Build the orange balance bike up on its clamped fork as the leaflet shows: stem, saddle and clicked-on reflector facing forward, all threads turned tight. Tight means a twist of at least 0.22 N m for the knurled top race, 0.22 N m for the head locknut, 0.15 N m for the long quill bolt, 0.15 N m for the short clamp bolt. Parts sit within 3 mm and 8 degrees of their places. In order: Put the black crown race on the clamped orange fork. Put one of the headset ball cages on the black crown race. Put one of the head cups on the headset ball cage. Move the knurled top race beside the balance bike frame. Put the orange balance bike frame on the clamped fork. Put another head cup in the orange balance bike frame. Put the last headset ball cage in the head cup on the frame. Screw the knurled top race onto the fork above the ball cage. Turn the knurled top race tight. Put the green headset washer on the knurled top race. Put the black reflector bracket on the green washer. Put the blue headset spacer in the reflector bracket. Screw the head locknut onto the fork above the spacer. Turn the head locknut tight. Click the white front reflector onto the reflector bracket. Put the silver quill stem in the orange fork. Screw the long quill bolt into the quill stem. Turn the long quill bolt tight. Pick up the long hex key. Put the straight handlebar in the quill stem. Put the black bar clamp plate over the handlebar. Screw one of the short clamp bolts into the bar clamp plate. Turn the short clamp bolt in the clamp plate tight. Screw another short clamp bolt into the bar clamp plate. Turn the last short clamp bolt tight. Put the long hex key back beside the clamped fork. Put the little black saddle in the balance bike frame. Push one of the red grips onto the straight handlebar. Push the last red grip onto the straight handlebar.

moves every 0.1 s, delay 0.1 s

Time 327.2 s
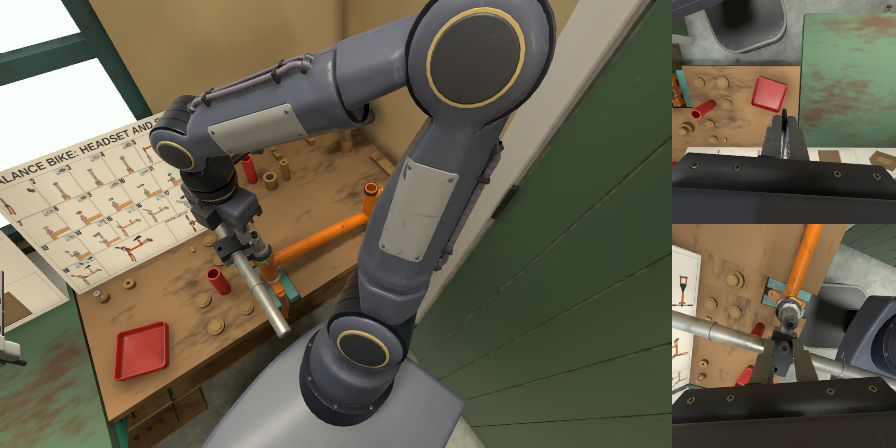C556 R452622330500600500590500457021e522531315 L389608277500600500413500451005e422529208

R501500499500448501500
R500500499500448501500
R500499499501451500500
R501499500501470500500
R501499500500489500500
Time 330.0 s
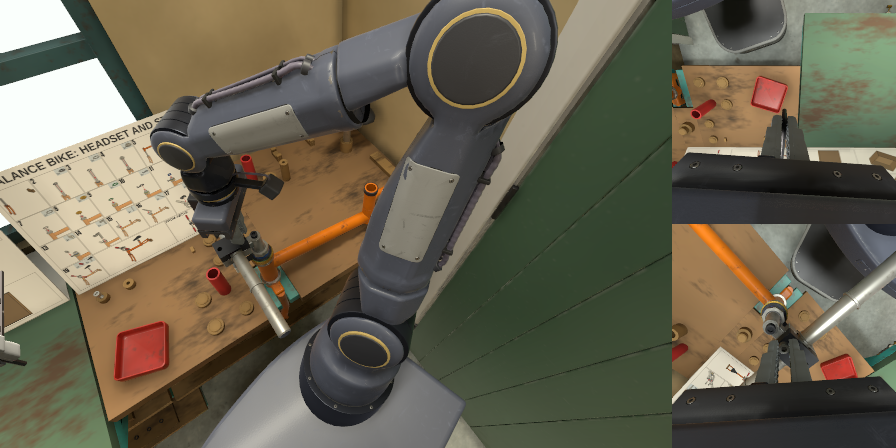C556 R452622330500600500492500400012e522530315 L389608277500600500413500451005e422529209

R500499499500552501500
R500499499500552501500
R500499500500553500500
R500499500500552500500
R500499500500552500500
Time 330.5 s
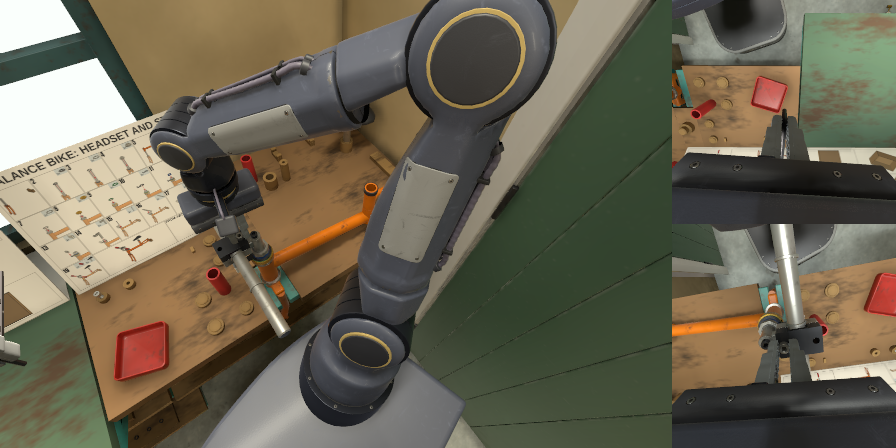C556 R452622329500600500413500450012e522530315 L389608277500600500413500451005e422529209

R500499500501552501500
R500499500501552500500
R500499500500552500500
R500499500500552501500
R500499500500553501500
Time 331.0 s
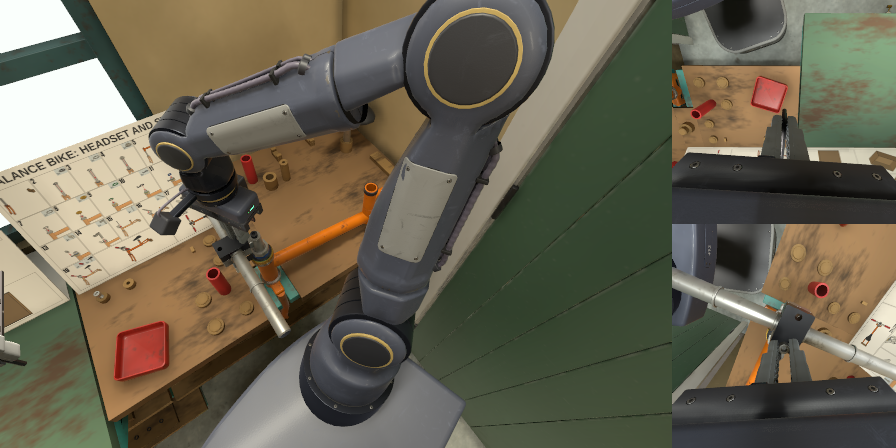C556 R452622330501600500414501552012e521530314 L389608277500600500413500451005e422529209

R501499500500553500500
R501499500501548500510
R501499499501530500508
R501499499500511500500
hold
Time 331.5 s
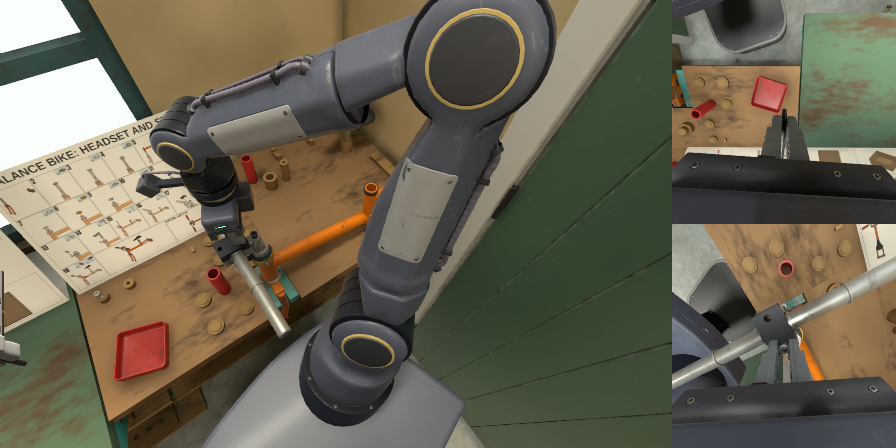C556 R452622330500600500482500598012e522530314 L389608277500600500413500451005e422529209

hold
hold
R501500500500496500500
R501500500500478500500
R500499499500460500500
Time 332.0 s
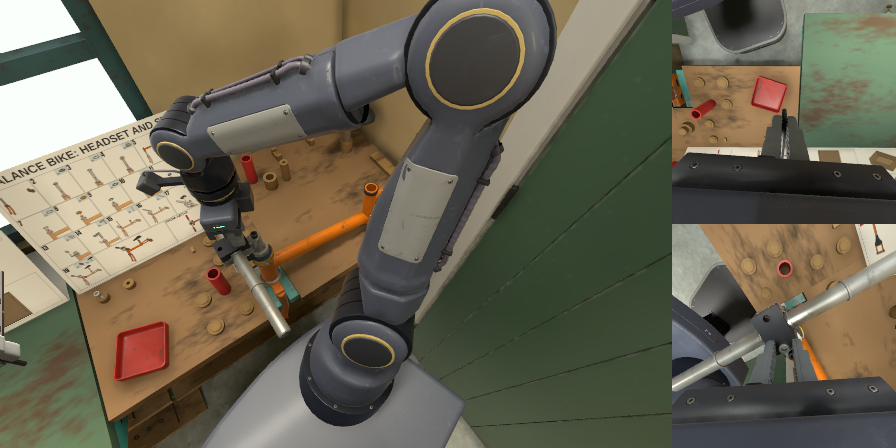C556 R452622330500600500482500598020e522530314 L389608277500600500413500451005e422529208

R500499499500451500500
R501499499500450500500
R501500499500449500500
R501500499500448501500
R501500499500448501500
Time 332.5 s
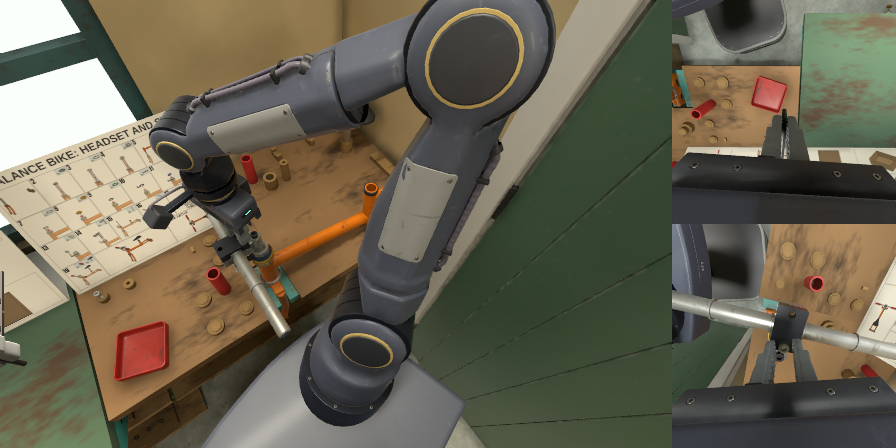C556 R452622330500600500414500551020e521530314 L389608277500600500413500451005e422529208

R501499499500448500500
R501499500501448500500
R500499500500449500500
R500499499500449500500
R500499499500449500500
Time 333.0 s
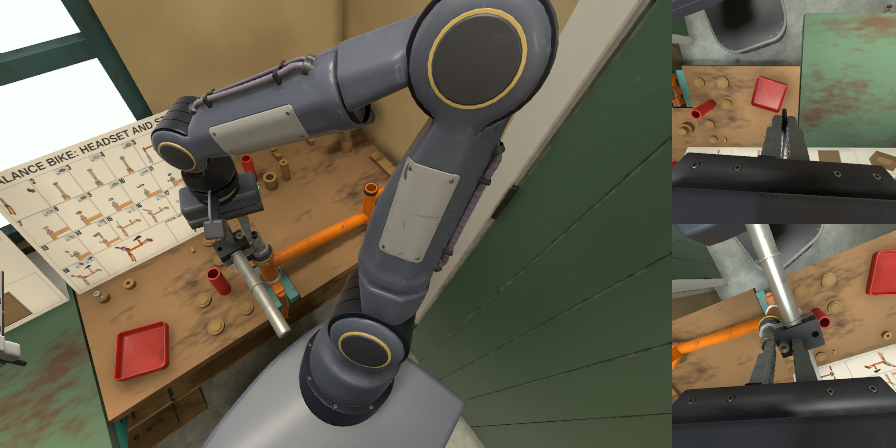C556 R452622330500600500409500459020e522530315 L389608277500600500413500451005e422529208

R501500499500448500500
R501500499500448500500
R501500499501449500500
R501499499501449500500
R501499499500448500500
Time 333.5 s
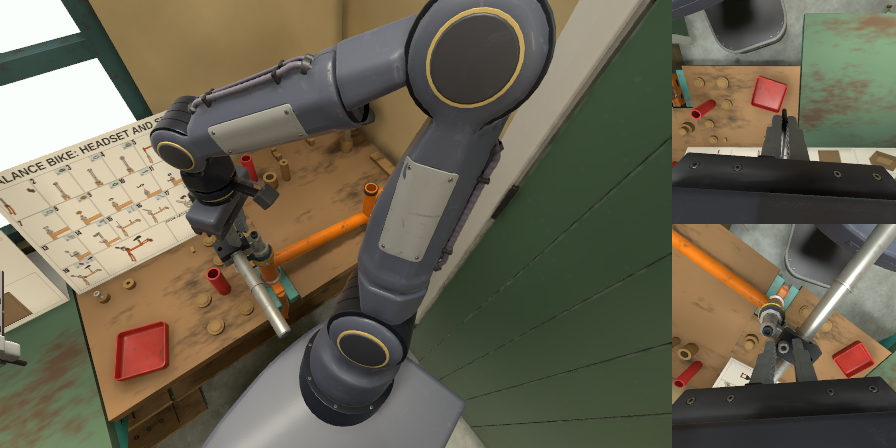C556 R452622330500600500481500402020e522531315 L389608277500600500413500451005e422529208

R501499500500449500500
R500499500500449500500
R500499499500448500500
R501500499500450500500
R501500499500449500500
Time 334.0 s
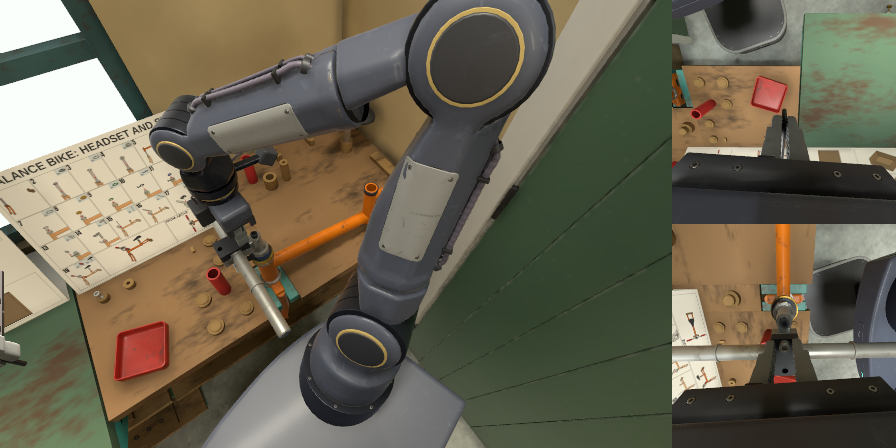C556 R452622330500600500570500428020e522531315 L389608277500600500413500451005e422529208

R501499499500448500500
R501499499500448500500
R501500499500448501500
R500500499500452501500
R500499499500469500500
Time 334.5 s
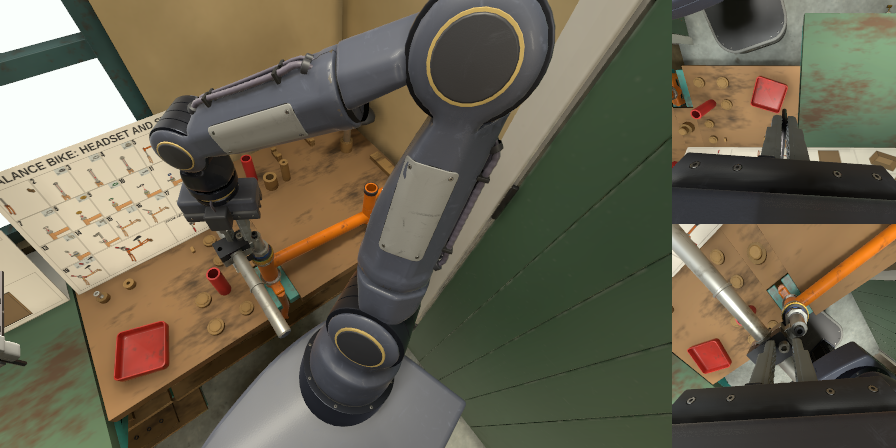C556 R452622330500600500599500515020e522531315 L389608277500600500413500451005e422529208

hold
hold
R501500500501500500480
hold
hold
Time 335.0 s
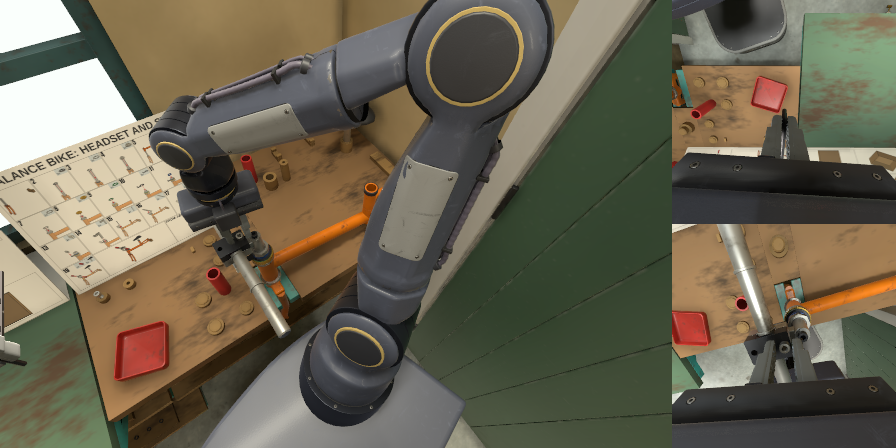C556 R452622330500600500591500541020e522531315 L389608277500600500413500451005e422529208

hold
hold
hold
R500499499500521501500
R500499499500541501500
R500499499500549501500
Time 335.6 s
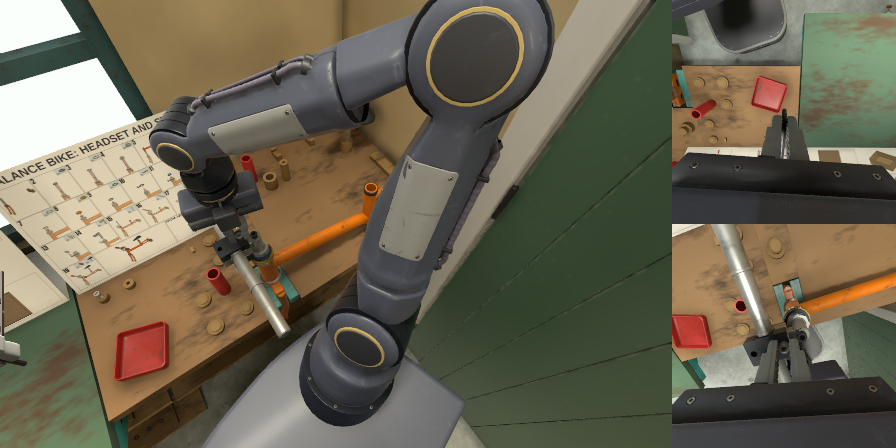C556 R452622330501600500592499539012e522531315 L389608277500600500413500451005e422529208

R500499499500550500500
R500499499500550501500
R500499499500549501500
R500499499500550500500
R500499499500550500500
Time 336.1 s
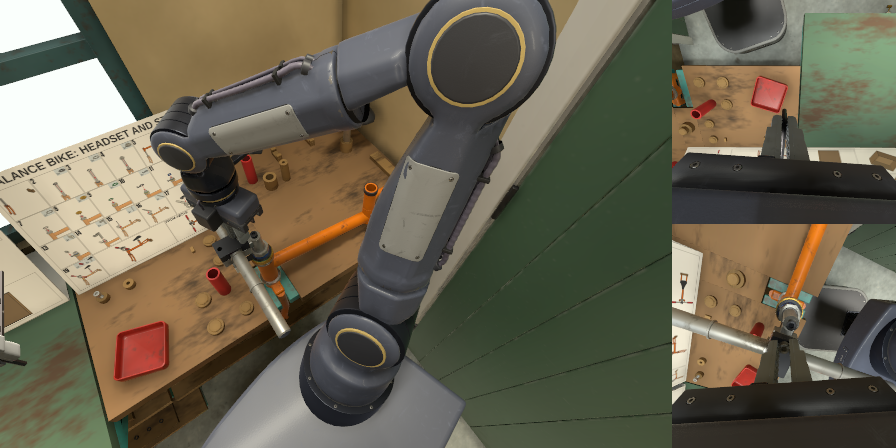C556 R452622330500600500583500444012e522531315 L389608277500600500413500451005e422529209

R500499499500549501500
R500499499500550501500
R500499499500550500500
R500499499500550500500
R500499499500549501500
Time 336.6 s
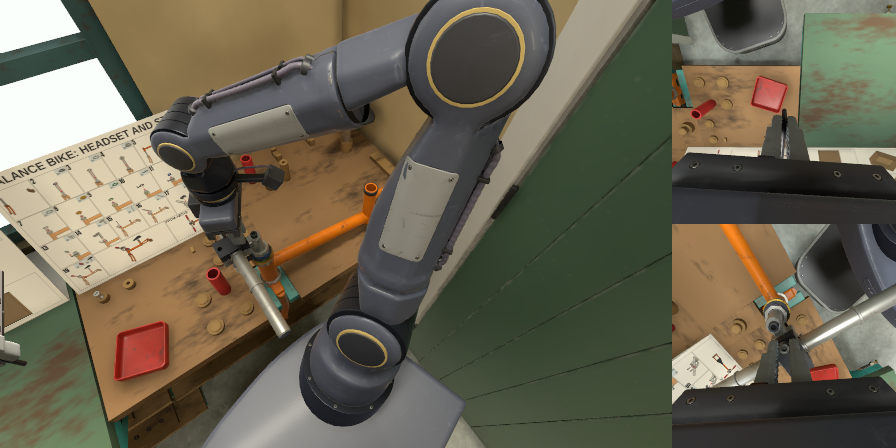C556 R452622330500600500504500400012e522531315 L389608277500600500413500451005e422529209

R500499499500549501500
R500499499500549500500
R500499499500549500500
R500499499500549501500
R500499499500548501500
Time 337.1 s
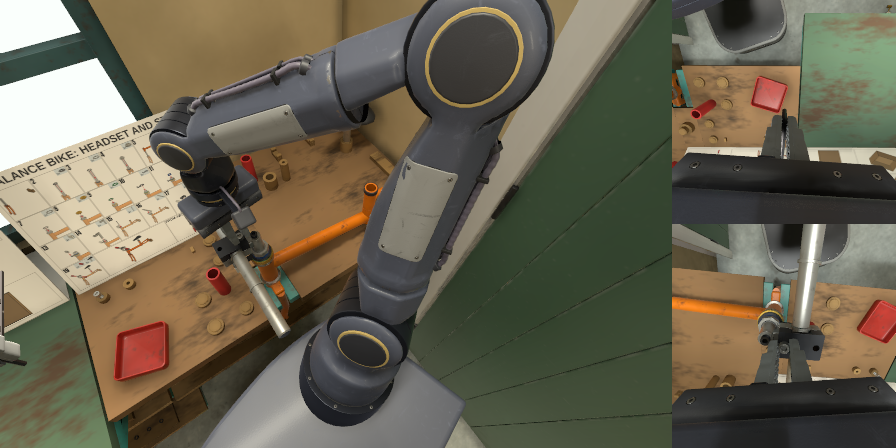C556 R452622330501600500423500436012e521530315 L389608277500600500413500451005e422529209

R500499500500542500500
R500499500500536500500
R500499500500532500500
R500499500500531501500
R500499500501531501500
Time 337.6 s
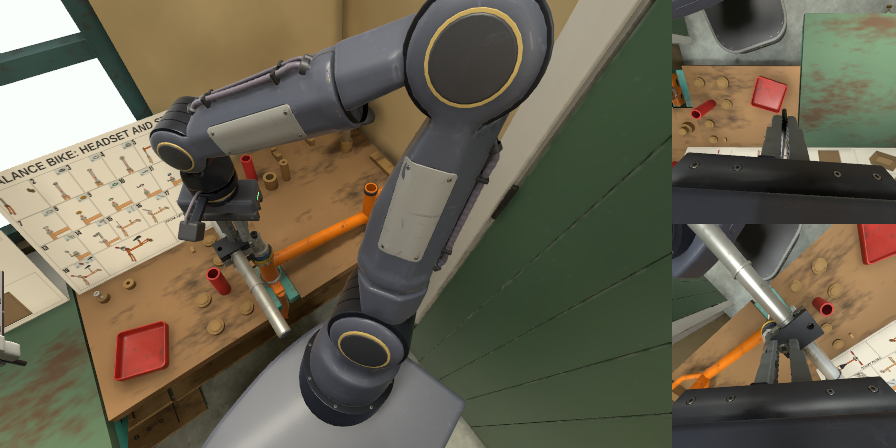C556 R452622330500600500400501506012e521530315 L389608277500600500413500451005e422529209

R500499500501531500500
R500499500500532500500
R500499499500532500500
R500499499500532500500
R500499499500532501500
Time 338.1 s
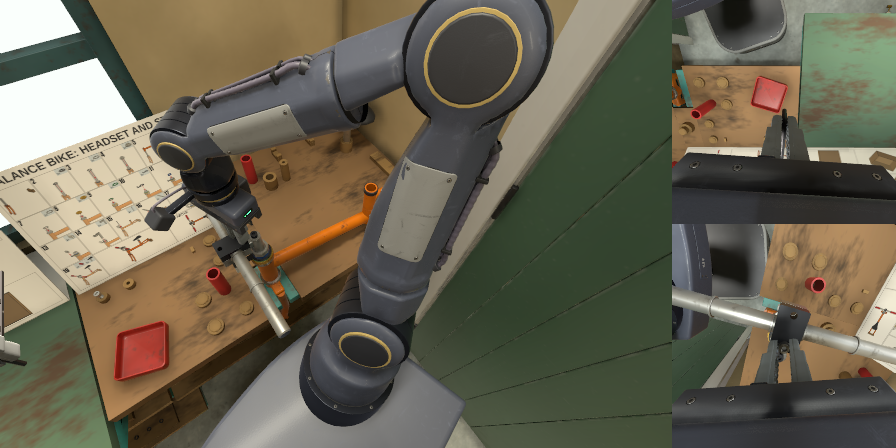C556 R452622330500600500420501560012e521530315 L389608277500600500413500451005e422529209

R501499499500531501500
R501499499500531500500
R501499499500532500500
R501499499500530500500
R501499499500518500500
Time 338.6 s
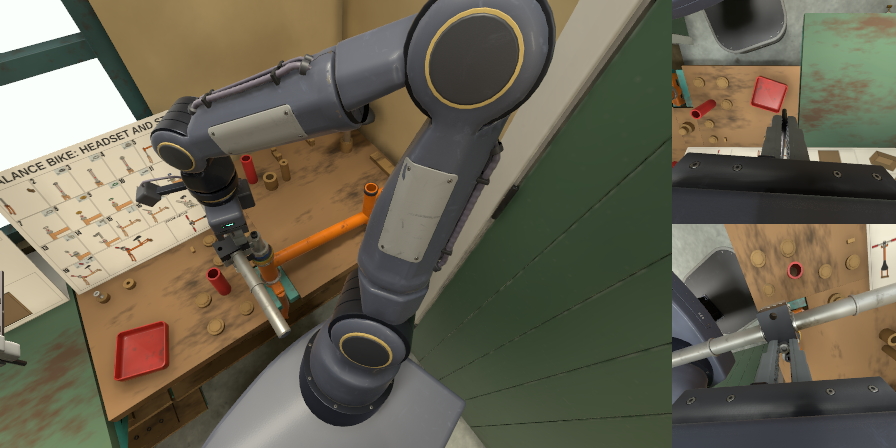C556 R452622330500600500468500595012e522530314 L389608277500600500413500451005e422529208

hold
R501499499500501500500
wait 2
R501499499500500500510
R501499499500500500508
hold
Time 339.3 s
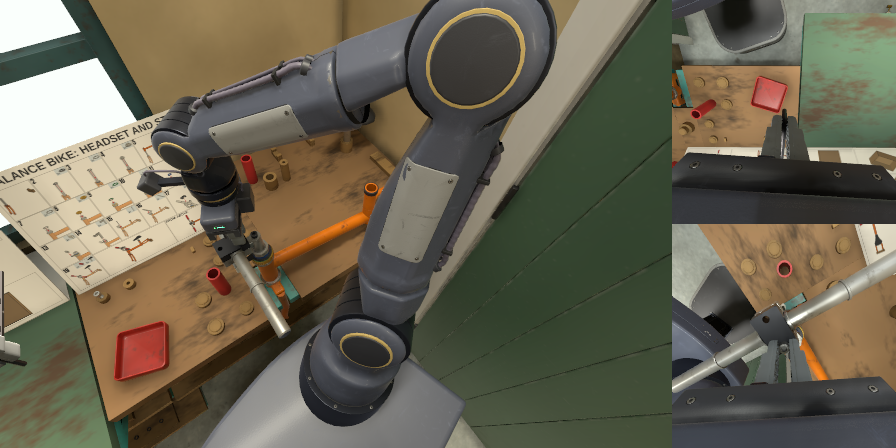C556 R452622330500600500484500599012e522530314 L389608277500600500413500451005e422529208

hold
hold
hold
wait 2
R500487499500499500500 L502495490500499500500
R497477499500496500507 L503491480500497500500
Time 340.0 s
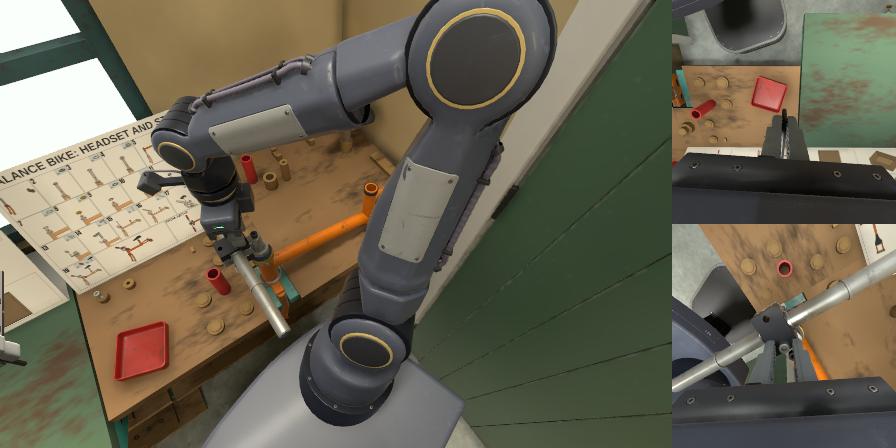C556 R452622329500600499484501599020e522530314 L389608276500600500413500451005e422529208

R485480497501485500500 L505492468500494500500
R472491497501473500500 L505495460500492500500
R464502497500465500500 L504500459500492500500
R463510496500461500500 L505505463500493500500
R463514496500460500500 L504507473499495500500
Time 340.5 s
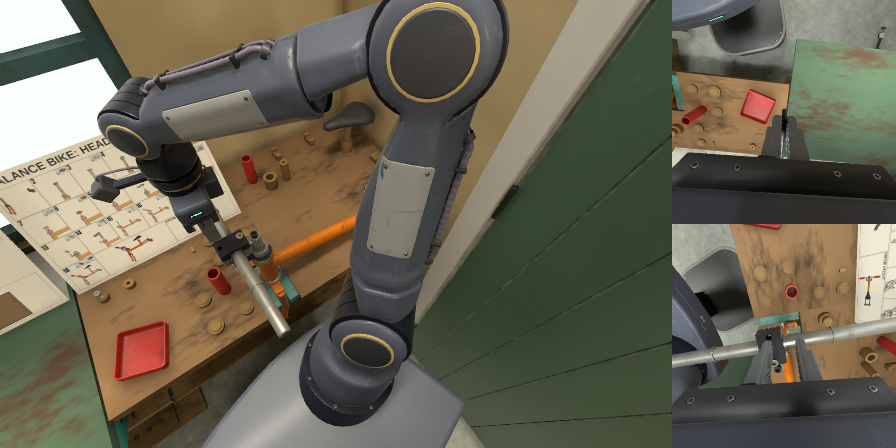C556 R439616329500600500444500583027e514530317 L391606258500600501420501441005e427530192

R464513497500461500500 L503505483499497500500
R464513498500461500500 L502502492
R464513497500461501500
R464514496500460501500
R464514496500461501500
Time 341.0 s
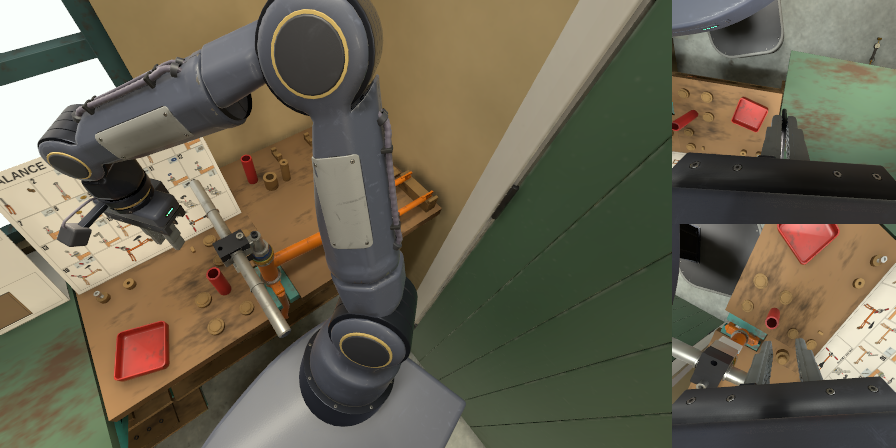C556 R419624327501600500403501523027e493534323 L392608252500600500422500437005e429532185

R463515496500461501500
R461517497500461501500
R458521496500461500500 L501500500
R454526496500461500500
R452532496500464501500
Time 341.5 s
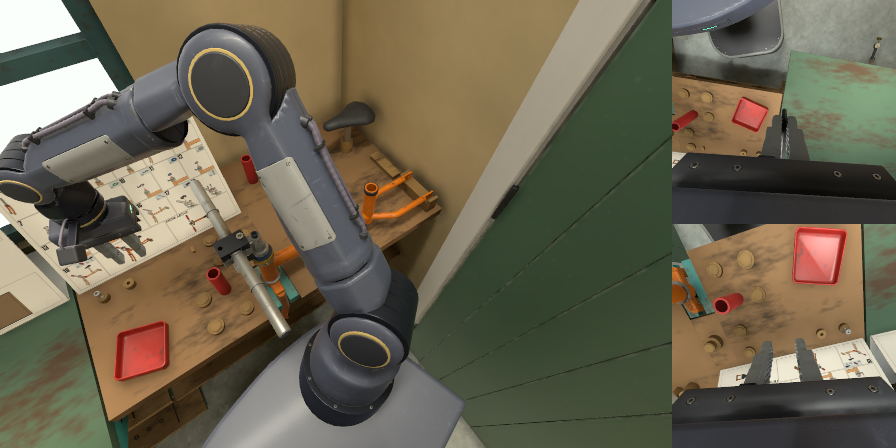C556 R397634325501600500412501452027e472545328 L392609252500600500422500438005e429532185

R452535496500467501500
R451536496500467501500
R452535496501468501500
R453534496501469501500
R458530496500472501500
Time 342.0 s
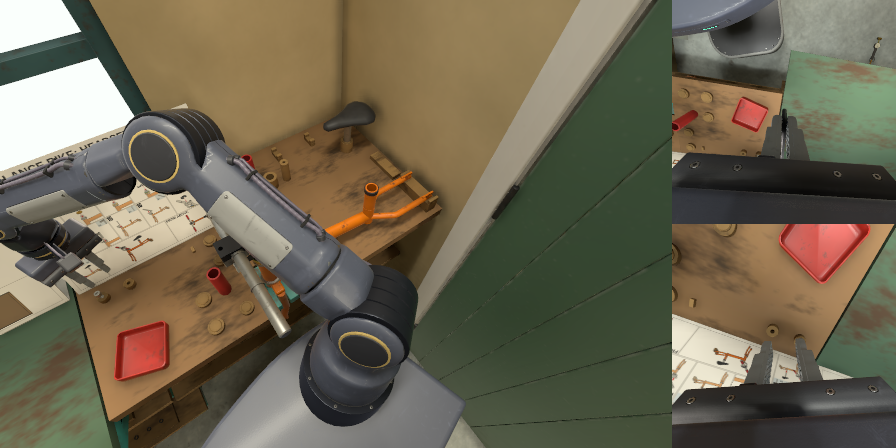C556 R371654324501600500457500409027e447568328 L392609252500600500422500438005e430532185

R471526497500481501500
R486519499501490501500
R495509500
R499502500500499501500
hold
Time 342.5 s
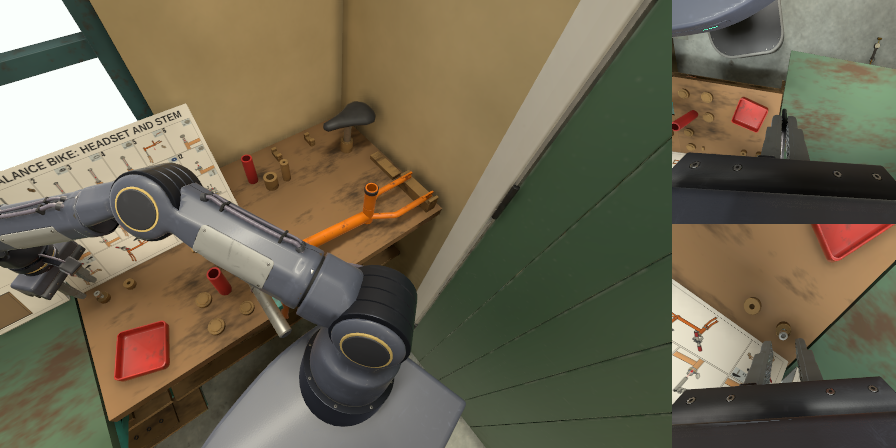C556 R360664323501600500481500402027e436586323 L392609252500600500422500438005e430532185

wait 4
R502499501
hold
hold
hold
R501506500
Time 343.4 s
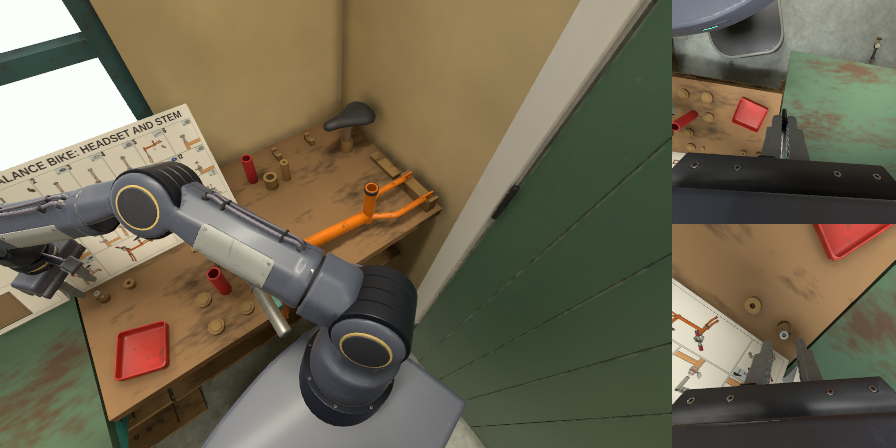C556 R360664323500600500481500402027e436586323 L392609252500600500422500438005e430532185

R501513500
R502516500
R502516500
R502515500
R501512500
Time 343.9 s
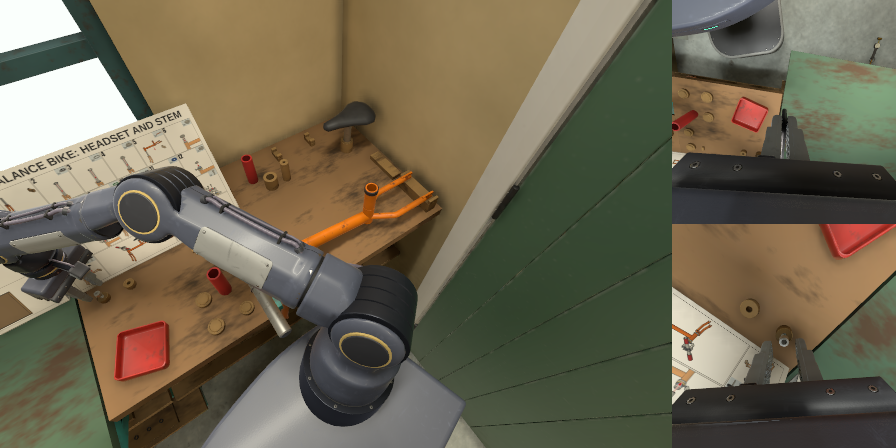C556 R360671323500600500481500402027e435589323 L392609252500600500422500438005e430532185

R501506500
hold
hold
R501499500500500500473
hold
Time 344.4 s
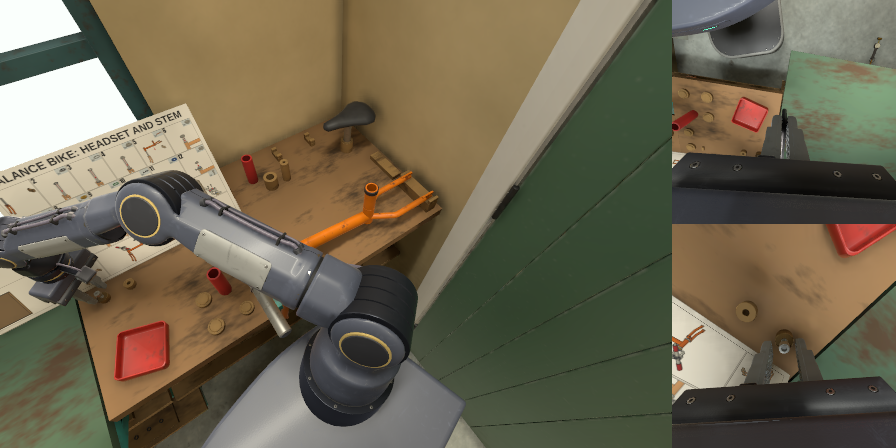C556 R360674323500600500481500402027e435591323 L392609252500600500422500438005e430532185

hold
hold
hold
hold
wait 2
R502488500
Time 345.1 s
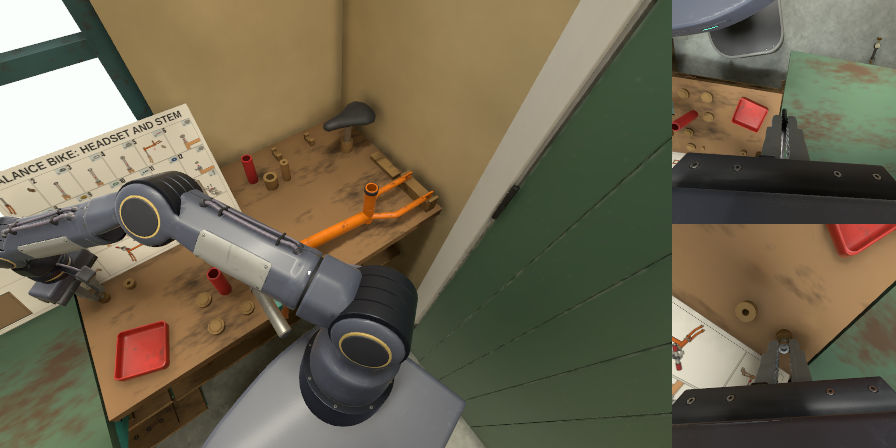C556 R360674323500600500481500402012e434591323 L392609252500600500422500438005e430532185

R504477500500499500500
R515469500500492500500e514474511
R529468500500485500500e524463520
R541466501500478500500e534456524
R548466500500473500500e539457523
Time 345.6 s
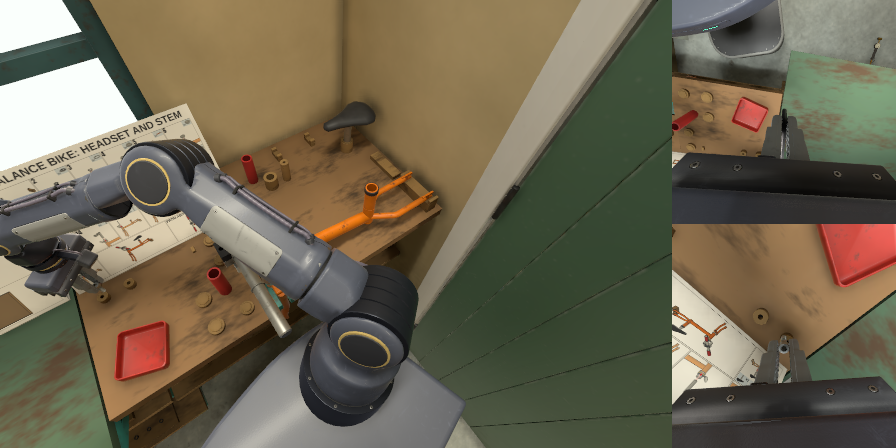C556 R368661323500600500497500400012e441579328 L392609252500600500422500438005e430532185

R551465501500468500500e543461523
R550466501500465499500
R549466500500462499500
R547468500500461499500
R545469500500461499500
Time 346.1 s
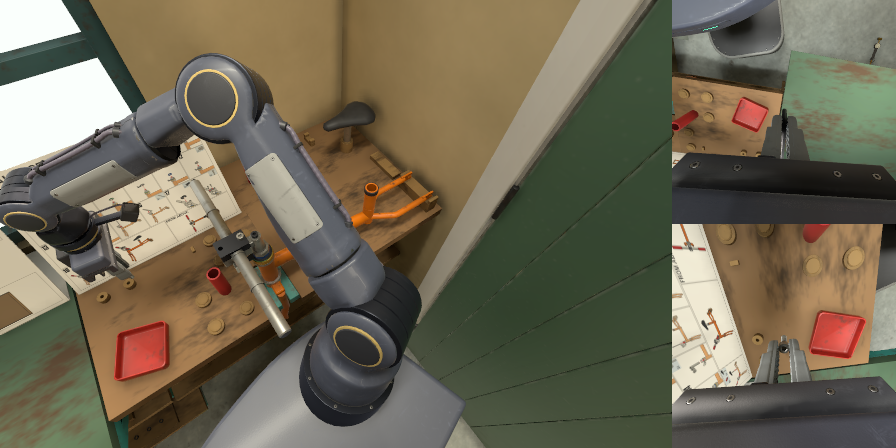C556 R393643323499600500556501417012e464558338 L392609252500600500422500438005e429532185

R545469500500461499500
R545469500500461499500
R544469500500461499500
R545469500500461499500
R544469500499462499500e547487497
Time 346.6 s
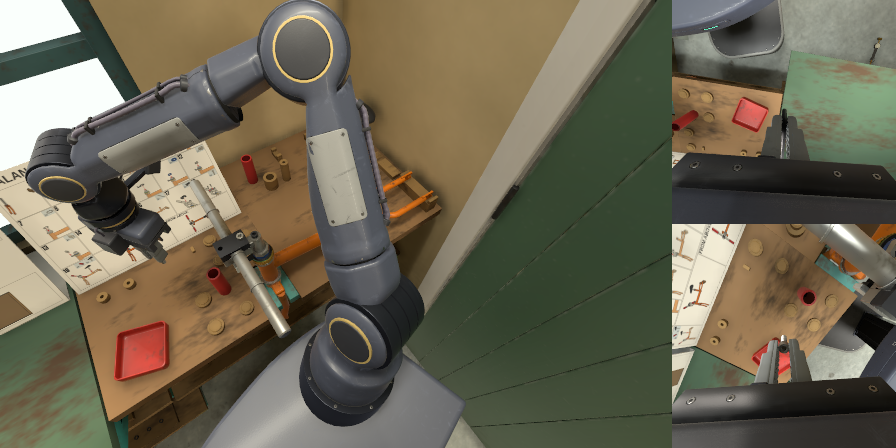C556 R415628323499600501595501468012e488547341 L392609252500600500422500438005e429532186

R544469500499461499500e548487493
R545470500500461499500e548485485
R543474500500463499500
R539481500500466499500
R526497500500478499500
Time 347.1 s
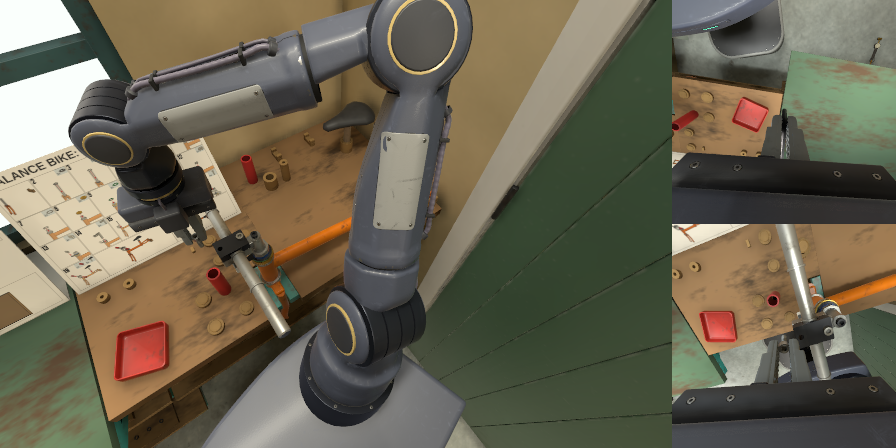C556 R439612323500600500590500543012e514538334 L392609252500600500422500438005e429532186

R514510499499489500500
R505510499499496500500
hold
hold
R501499500
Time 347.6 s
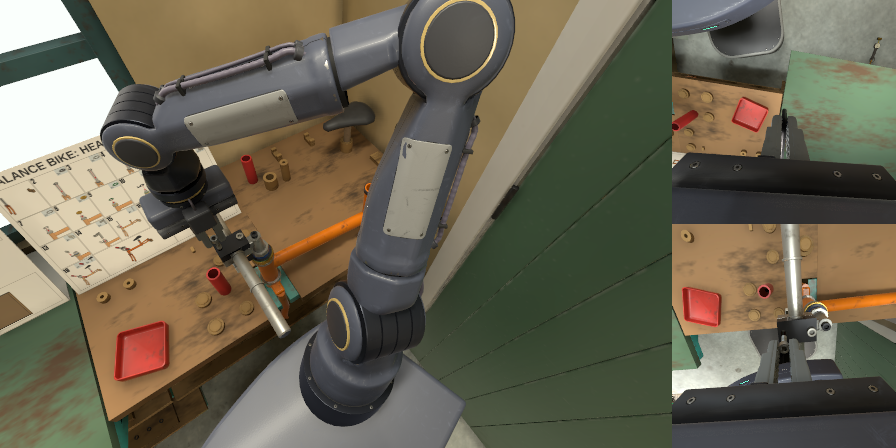C556 R445614323500600500583500556012e520536329 L392609252500600500422500438005e429532186

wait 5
R501500499
hold
hold
hold
R500500499
R499502500
R499503501
R500504501
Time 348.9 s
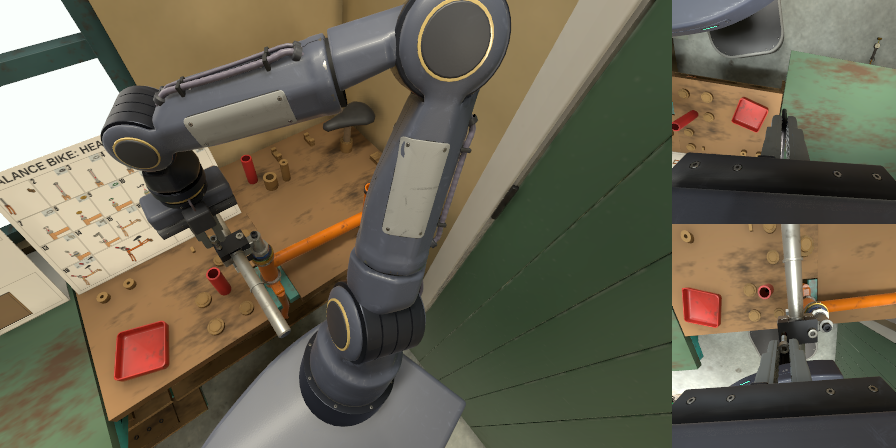C556 R444615324500600500583500556012e520536329 L392609252500600500422500438005e429532186

R501505500
R501505499
R500504499
R500504499
R501505499
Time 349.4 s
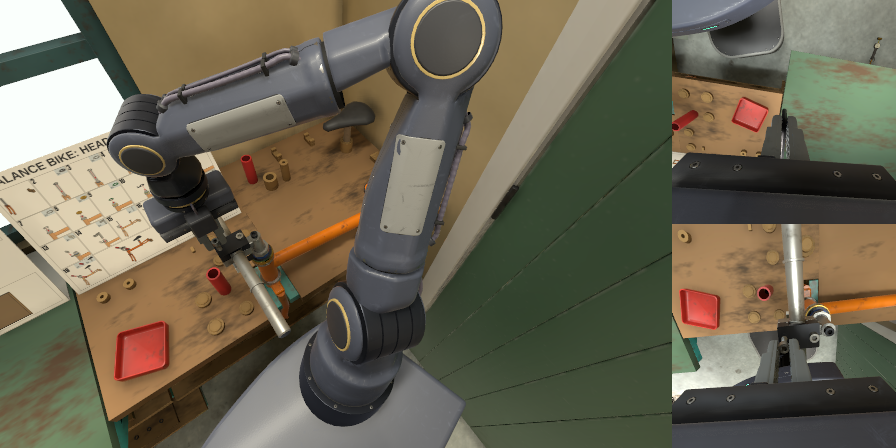C556 R444618324500600500583500556012e519537331 L392609252500600500422500438005e429532186

R501505500
R501505500
R501505499
R501504499
R501504499
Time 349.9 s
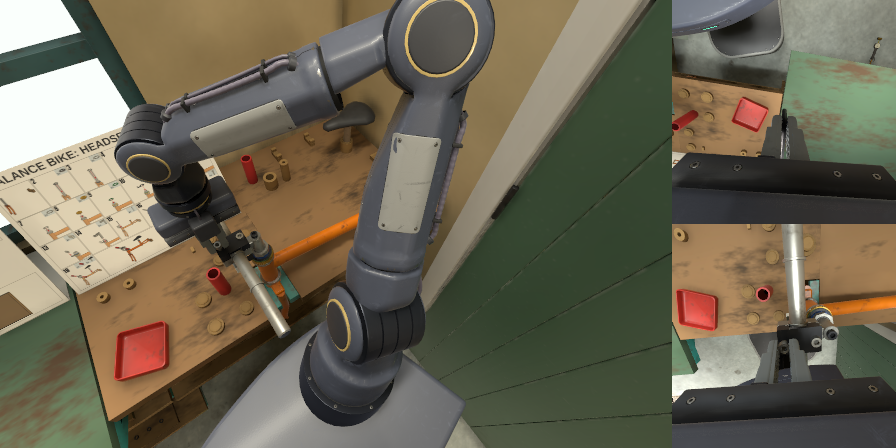C556 R444621324500600500583500556012e518538332 L392609252500600500422500438005e429532186

R501503499
hold
R501499499
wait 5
R501499499500522500500
R501499499500545500500
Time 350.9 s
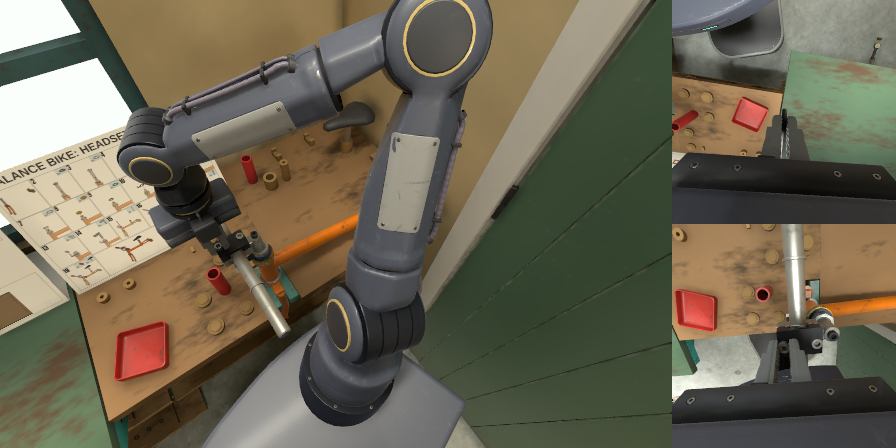C556 R444622324500600500583500556012e518538333 L392609252500600500422500438005e429532186

R501499499500555500500
R501499499500554500500
R501499499500554500500
R501499499500554500500
R501499499500556500500
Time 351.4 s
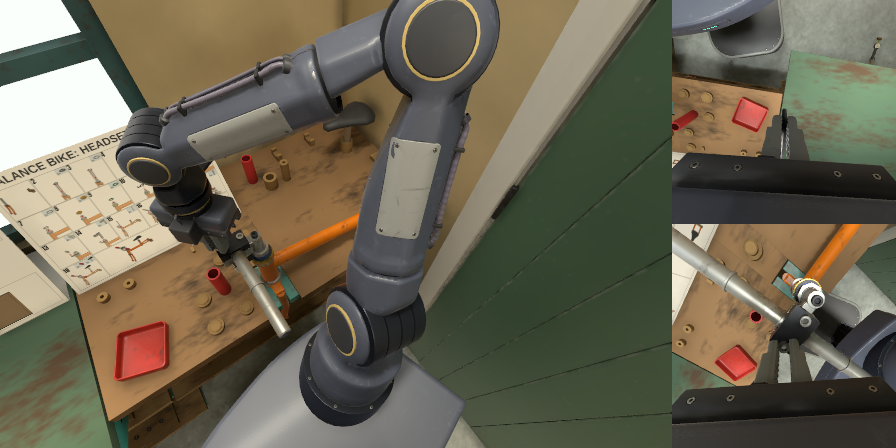C556 R444622324500600500595500468012e517535328 L392609252500600500422500438005e429532186

R501499499500555500500
R501499499500554500500
R501499499500555500500
R501499499500555500500
R501499499500555500500
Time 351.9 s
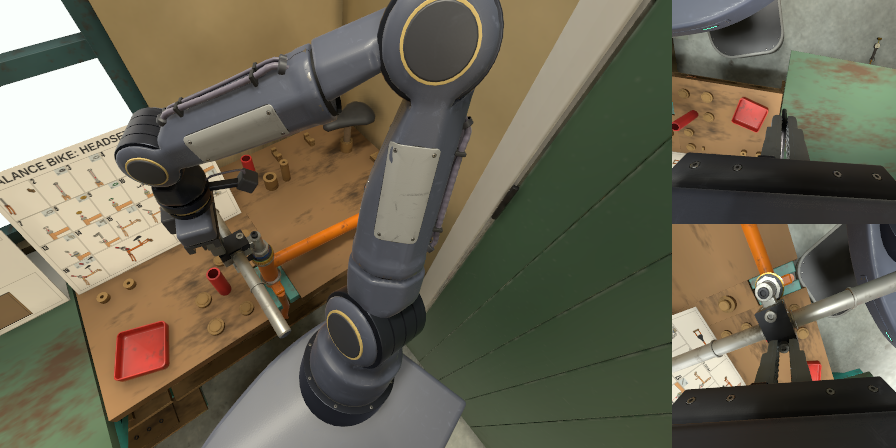C556 R444622324500600500522500402012e517534325 L392609252500600500422500438005e429532186

R501499499500555500500
R501499499500555500500
R501499499500555500500
R501499499500554500500e500500500
R501499499500555500500
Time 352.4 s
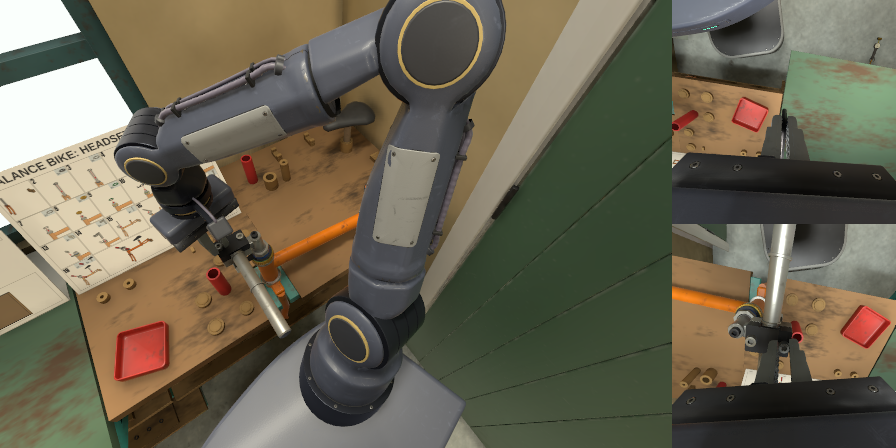C556 R444622324500600500428500430012e516533323 L392609252500600500422500438005e429532186

R501499499500555500500
R501499499500553501500
R501499499500554501500
R501499499500555500500
R501499499500554500500
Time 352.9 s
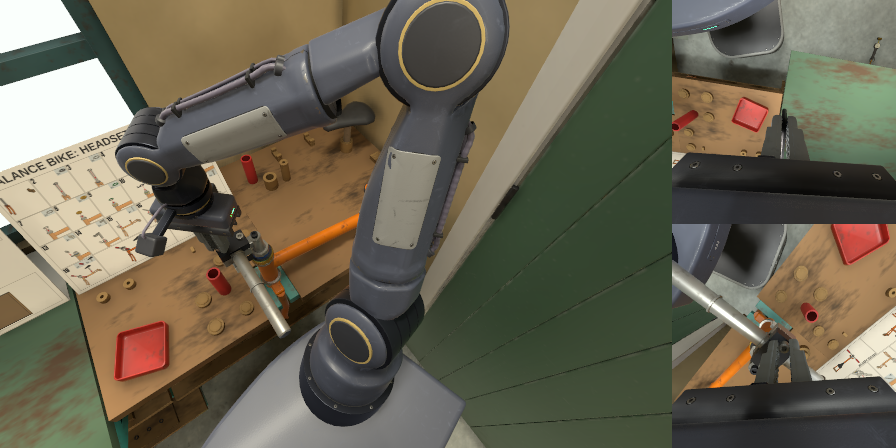C556 R444622324500600500403500525012e516532322 L392609252500600500422500438005e429532186

R501499499500556500500
R501499499500551500510
R501499499500532500508
R501499499500511500500
hold
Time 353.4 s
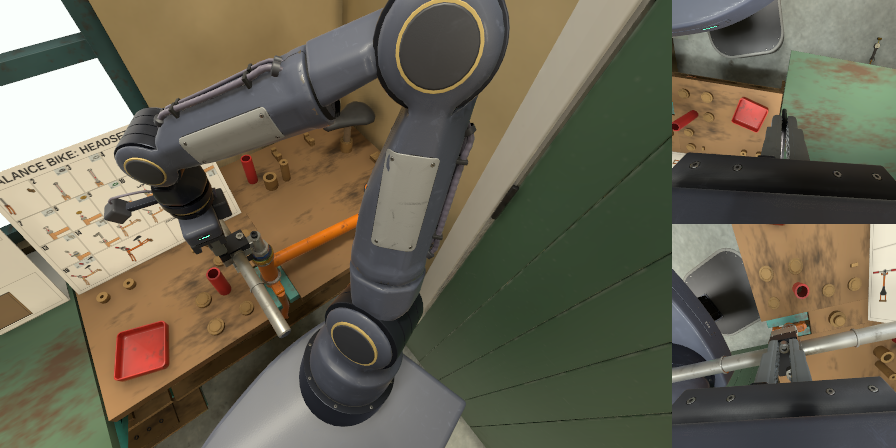C556 R444622324500600500457500590012e516532320 L392609252500600500422500438005e429532186

hold
hold
R501500500500496500500
R501499500500478500500
R500499499500459500500
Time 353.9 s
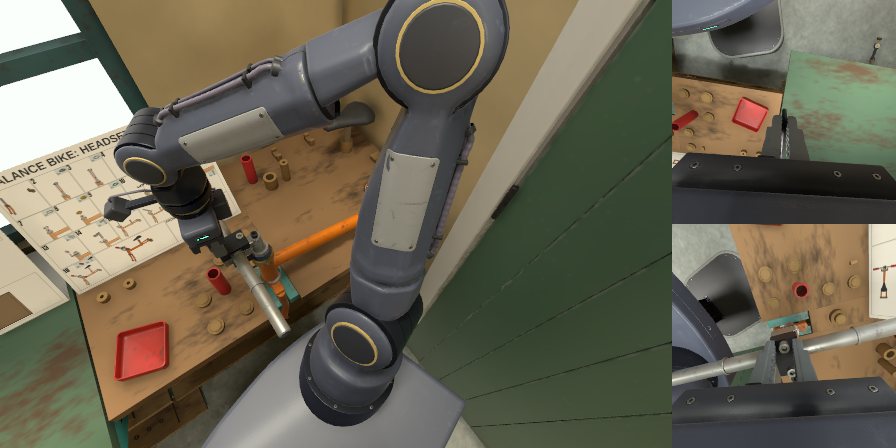C556 R444622324500600500457500590020e516532321 L392609252500600500422500438005e429532186

R500499499500449500500
R501499499500446500500
R501499500500446500500
R501500500500447500500e502502505
R501500499500447500500
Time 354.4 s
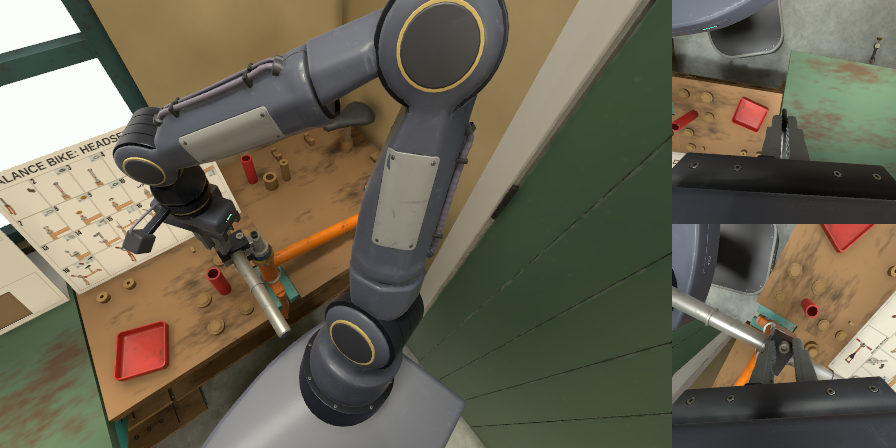C556 R444622324500600500405500533020e516532321 L392609252500600500422500438005e429532186

R501500499500447500500
R501499499500447500500
R501499500500448500500
R501499500500447500500
R501500499500446500500
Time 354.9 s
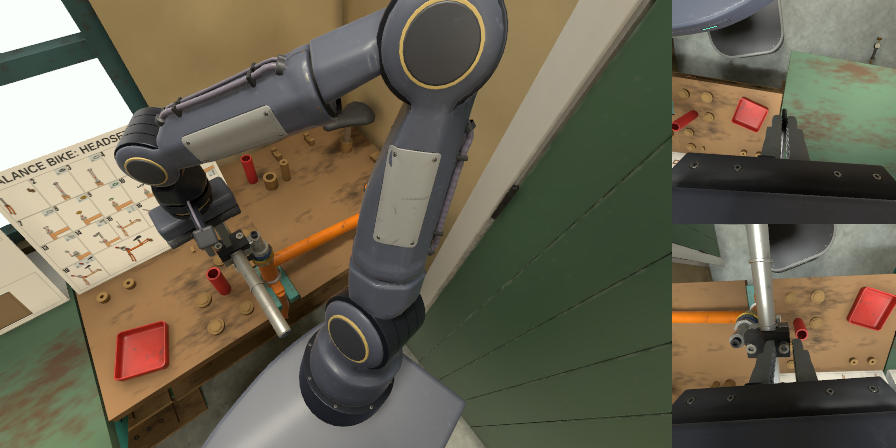C556 R444622324500600500427500432020e517533323 L392609252500600500422500438005e429532186

R501500499500447500500
R501499500500448500500e500503507
R501499500500447500500
R501500500500446500500
R501500499501446500500
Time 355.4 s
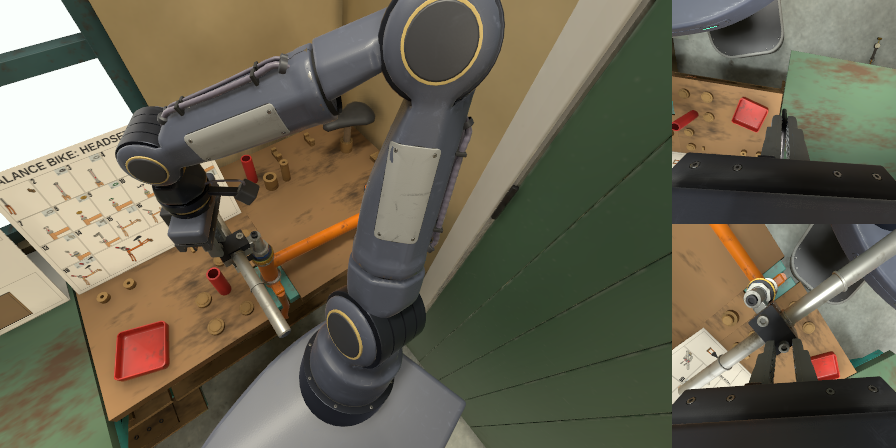C556 R444622324500600500516500401020e517534326 L392609252500600500422500438005e429532186

R501499499501446500500
R501499499500447500500
R501499499500448500500
R501500499500446500500
R501500499500447500500e501505509
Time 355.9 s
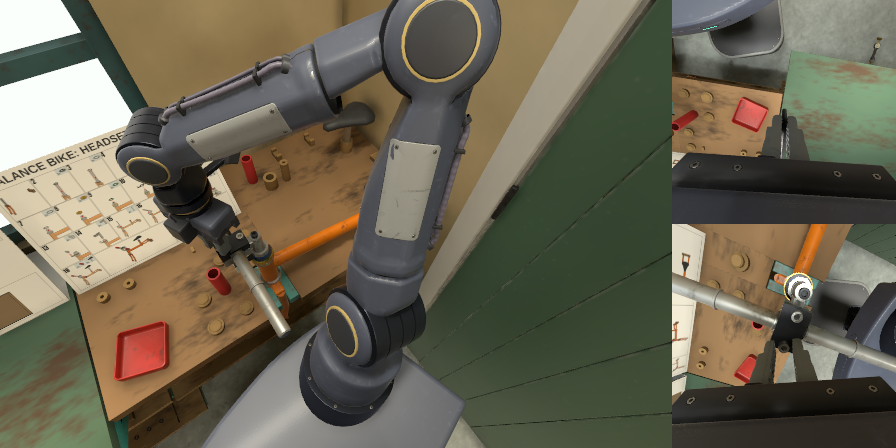C556 R444622324500600500592500461020e517535328 L392609252500600500422500438005e429532186

R501500500500447500500
R501499500500447500500
R501499499500447500500
R501499499500450500500
R501500500500469500500
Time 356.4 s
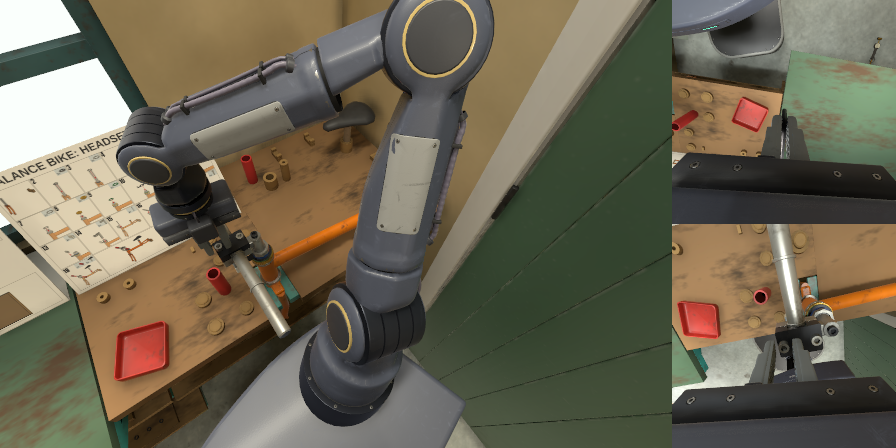C556 R444622324500600500583500555020e518537332 L392609252500600500422500438005e429532186

hold
hold
R501499499500500500480
hold
hold
hold
